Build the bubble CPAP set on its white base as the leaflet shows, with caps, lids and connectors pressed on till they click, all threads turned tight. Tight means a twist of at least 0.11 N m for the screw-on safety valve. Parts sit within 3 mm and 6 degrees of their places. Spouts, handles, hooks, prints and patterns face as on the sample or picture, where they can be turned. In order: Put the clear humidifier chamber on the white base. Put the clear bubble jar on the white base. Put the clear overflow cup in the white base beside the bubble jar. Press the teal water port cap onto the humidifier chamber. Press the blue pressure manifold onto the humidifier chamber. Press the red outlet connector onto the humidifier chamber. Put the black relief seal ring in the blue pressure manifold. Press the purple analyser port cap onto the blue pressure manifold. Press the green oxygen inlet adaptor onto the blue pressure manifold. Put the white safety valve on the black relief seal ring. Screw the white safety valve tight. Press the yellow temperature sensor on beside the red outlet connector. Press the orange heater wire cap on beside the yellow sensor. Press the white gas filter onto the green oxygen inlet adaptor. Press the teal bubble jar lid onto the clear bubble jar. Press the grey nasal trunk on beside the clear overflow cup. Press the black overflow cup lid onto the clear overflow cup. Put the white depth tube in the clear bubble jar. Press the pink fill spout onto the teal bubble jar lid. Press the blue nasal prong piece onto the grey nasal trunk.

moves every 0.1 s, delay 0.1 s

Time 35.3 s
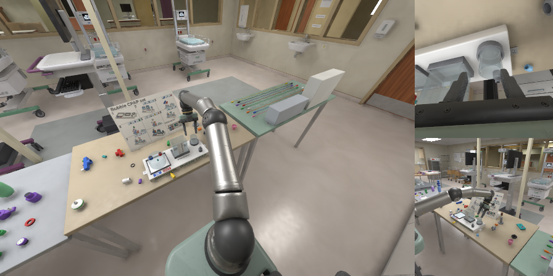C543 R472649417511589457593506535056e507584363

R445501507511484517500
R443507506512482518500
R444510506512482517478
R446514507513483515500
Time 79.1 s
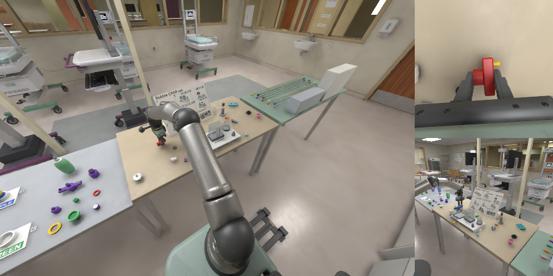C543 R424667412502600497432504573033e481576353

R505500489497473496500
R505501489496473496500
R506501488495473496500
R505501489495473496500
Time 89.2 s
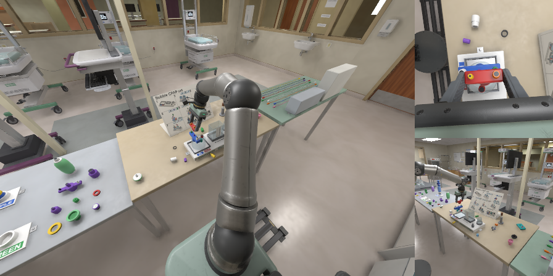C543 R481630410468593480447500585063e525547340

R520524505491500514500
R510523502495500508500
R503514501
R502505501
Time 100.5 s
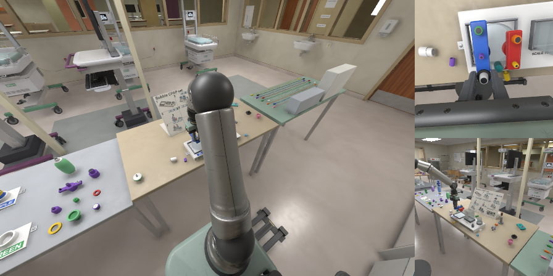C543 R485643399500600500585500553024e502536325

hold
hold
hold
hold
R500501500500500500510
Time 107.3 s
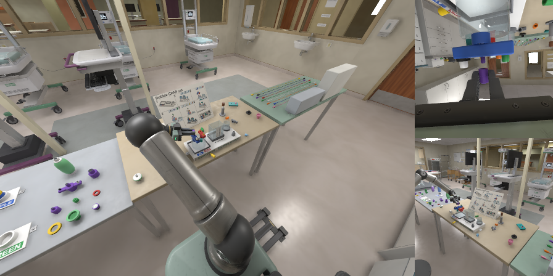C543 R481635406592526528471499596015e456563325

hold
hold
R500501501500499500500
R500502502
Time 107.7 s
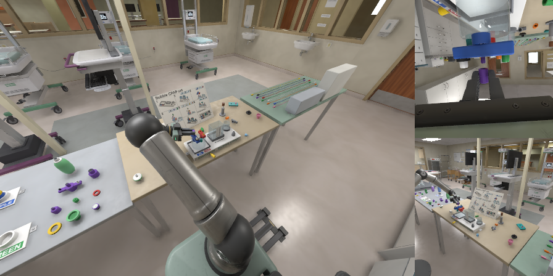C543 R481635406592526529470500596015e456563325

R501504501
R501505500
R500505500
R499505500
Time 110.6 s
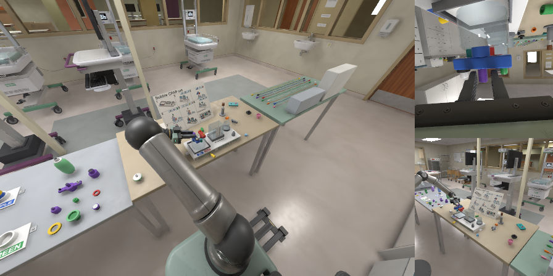C543 R478640406592525529470500595024e454567326

R480503505477496510500
R482505507474495511500
R481504507474493512500
R480504506475492512500
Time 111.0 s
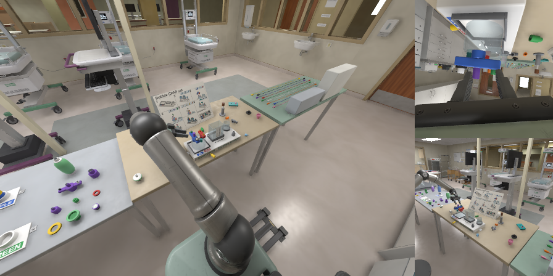C543 R468640407586545524463523590040e459564329

R480504506476491512500
R480506507477489513500
R480507507477488514500
R480510506478488515500
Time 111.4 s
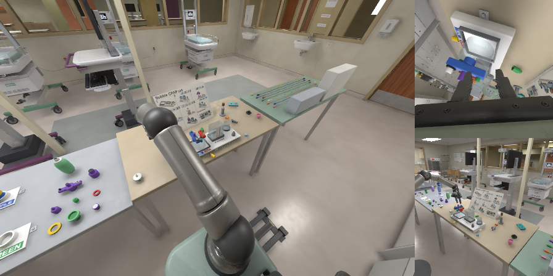C543 R459642410572567514444545570040e465564335

R479512506479487515500
R479513506480486515500
R479515506481485516500
R479517506482485517500
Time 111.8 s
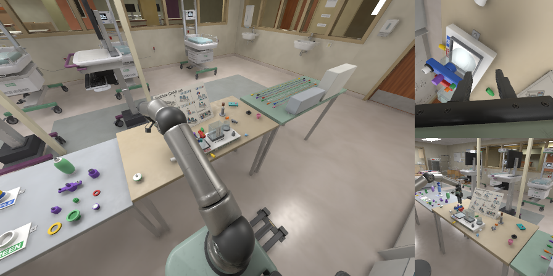C543 R450647412553585501422548540040e471569343

R479519506483484518500
R479520506484483518500
R479520506485483518500
R479522506487484519500
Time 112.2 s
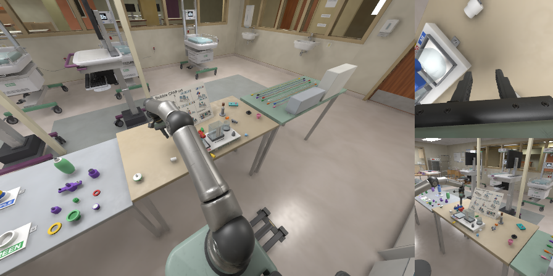C543 R440655415530594488405531507040e475580352

R480521505489485518500
R484517504492488515500
R489513503495491511500
R495506502497496506500
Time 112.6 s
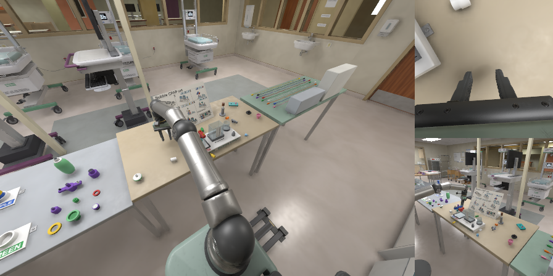C543 R432664417509597476402505482040e477594358

hold
R500500500500500500500
hold
B500499500
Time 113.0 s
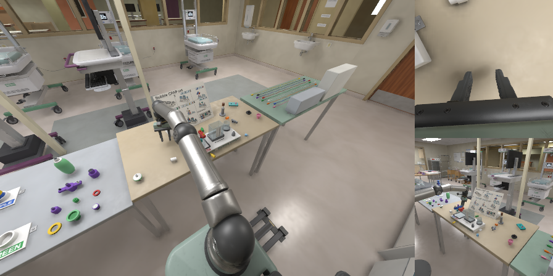C543 R430665418505596473402499478040e477598358

B500492500
B501480500
B501467500
B500457500
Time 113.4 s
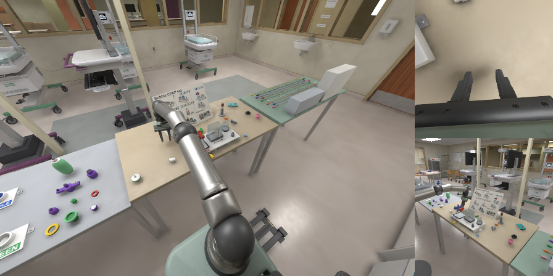C543 R431665418505596473402499478040e477598359

B500449500
B501442499
B501439499
B500437500
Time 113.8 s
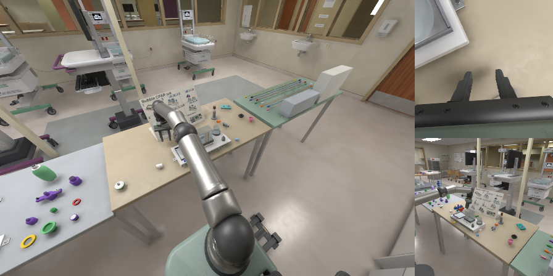C543 R431665418505596473402499478040e477598359

B501439500
B501443500
B500449500
B501457500
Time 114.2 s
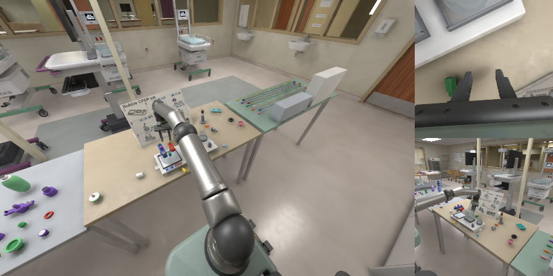C544 R430665418505596473402499478040e479598360

B501467500
B500479500
B500491500
hold
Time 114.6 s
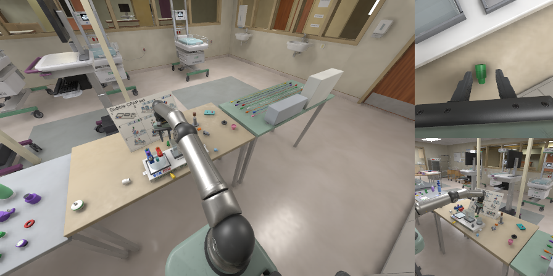C543 R430665418505596473402499478040e477598358

R499500499
hold
hold
R502500501501500500500
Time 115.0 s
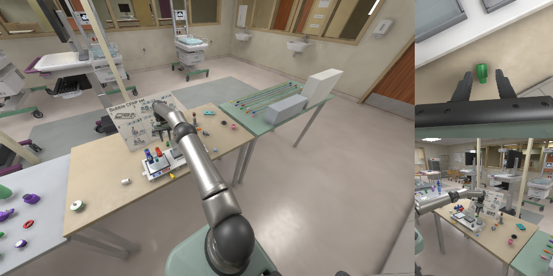C543 R430665417505596473402499478040e477597358

R503500501
R502500501501500500500
hold
hold
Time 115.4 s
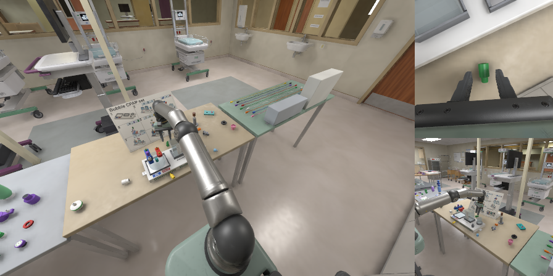C543 R431665418505597475402500478040e478596358

hold
hold
hold
R499500499
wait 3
R500505499
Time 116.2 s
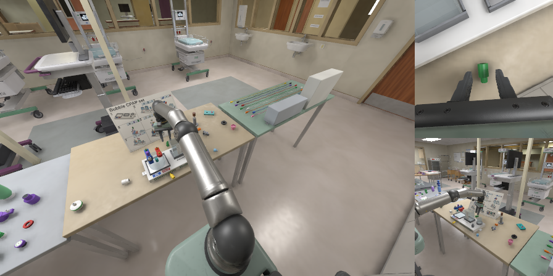C543 R431665418505597475402500478040e478595358

R501511498500499499500
R501515498
R500515498
R501513498
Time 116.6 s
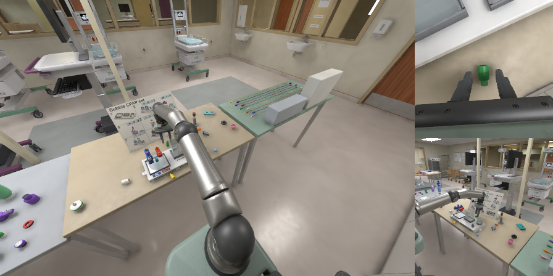C543 R431669417507597475403501477040e478596359

R501510499
R501506500
R500504500
hold
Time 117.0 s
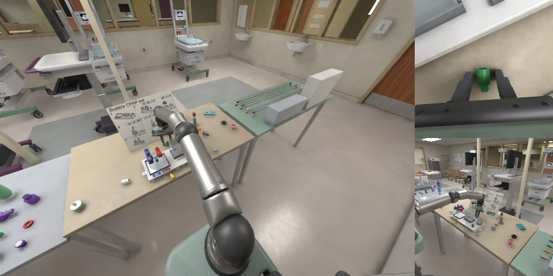C543 R432674416507597475403501477040e478597359

hold
R500500500500500500460
hold
hold
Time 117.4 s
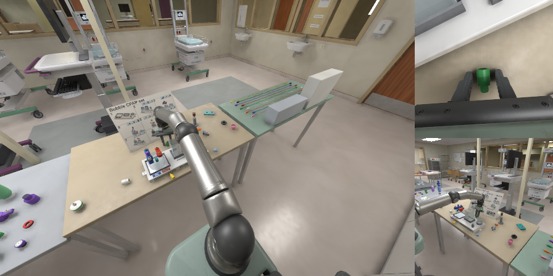C543 R431675416506597475403501477039e478598359

hold
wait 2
R499487500501501500500
R498473500503502498500
R497462493509505493500
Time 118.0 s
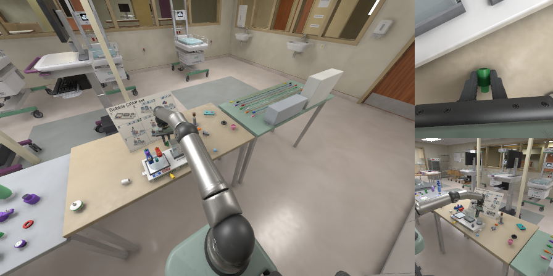C544 R431673416506597475403501478021e478596359

R495458486515509488500
R494454481520511487500
R494456480521512487500
R494460480522513487500
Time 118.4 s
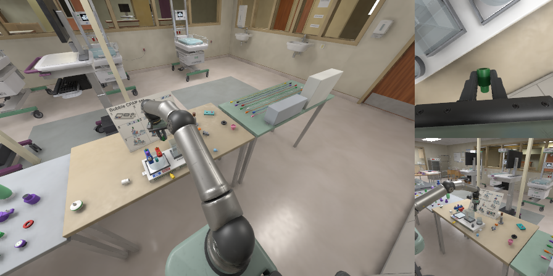C543 R429654411519598495402518492021e476574349

R493466480522512488500
R493472480523511489500
R493477480524511491500
R493482479525511492500
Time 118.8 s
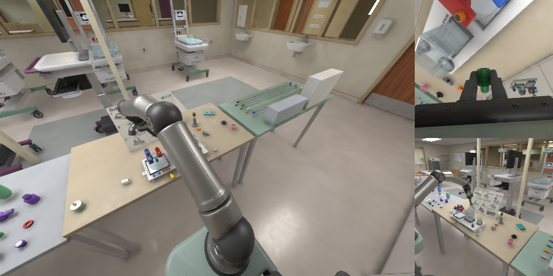C543 R426639402538590522408534519021e468558331

R493486479525510492500
R492491479525510493500
R492494479526509494500
R492496478527507494500
